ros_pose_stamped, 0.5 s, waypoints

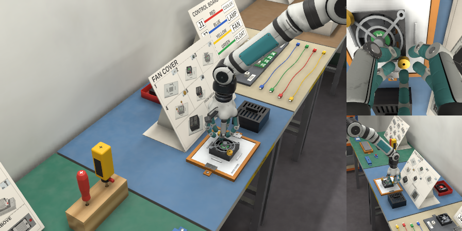R 568 308 55, 0 0 -100, 82 -57 0, 32, tips 0 -24 146, 23 -8 147, 14 19 146, -15 19 146, -23 -8 147. Base. Camera -206 1064 922, 66 -46 -59, -58 -81 -1
pose: {position: {x: 0.5677, y: 0.3083, z: 0.0546}, orientation: {x: 0.887, y: 0.462, z: 0.000, w: 0.000}}
gripper: {position: 0.0319}
thumb: {thumb_x: 0.0000, thumb_y: -0.0239, thumb_z: 0.1461}
index: {index_x: 0.0235, index_y: -0.0077, index_z: 0.1468}
middle: {middle_x: 0.0137, middle_y: 0.0193, middle_z: 0.1462}
ring: {ring_x: -0.0147, ring_y: 0.0192, ring_z: 0.1462}
little: {little_x: -0.0234, little_y: -0.0075, little_z: 0.1468}
base: {forward: 0.0000, left: 0.0000, turn_left: 0.000}

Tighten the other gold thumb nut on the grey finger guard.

pose: {position: {x: 0.5681, y: 0.3085, z: 0.0549}, orientation: {x: 0.539, y: 0.843, z: -0.001, w: 0.001}}
gripper: {position: 0.0326}
thumb: {thumb_x: 0.0000, thumb_y: -0.0238, thumb_z: 0.1461}
index: {index_x: 0.0240, index_y: -0.0081, index_z: 0.1461}
middle: {middle_x: 0.0145, middle_y: 0.0201, middle_z: 0.1462}
ring: {ring_x: -0.0149, ring_y: 0.0193, ring_z: 0.1462}
little: {little_x: -0.0231, little_y: -0.0074, little_z: 0.1468}
base: {forward: 0.0001, left: 0.0002, turn_left: 0.000}
